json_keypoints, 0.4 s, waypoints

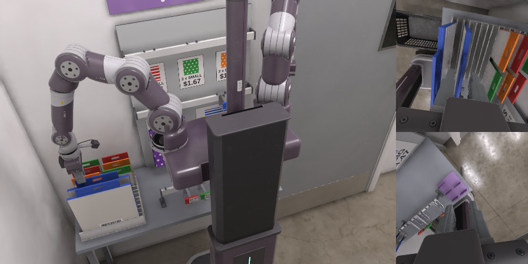R 278 -355 462, 0 0 -100, -49 -87 0, 26. L 186 520 332, 9 0 -100, 100 -2 9, 25. Base. Camera -790 313 1184, 77 -20 -61, -30 -95 -6
{"right": {"points": [278.2, -354.2, 582.4, 289.3, -334.8, 462.3, 266.9, -374.5, 462.5]}, "left": {"points": [175.4, 520.9, 451.2, 208.5, 519.9, 333.7, 163.6, 520.7, 329.7]}, "base": [0.0, 0.0, 0.000]}

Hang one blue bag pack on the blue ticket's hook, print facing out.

{"right": {"points": [278.7, -353.7, 582.5, 289.7, -334.3, 462.4, 267.3, -374.0, 462.6]}, "left": {"points": [177.8, 520.0, 429.7, 198.4, 520.1, 311.0, 178.3, 520.4, 309.3]}, "base": [-0.2, -0.1, 0.000]}
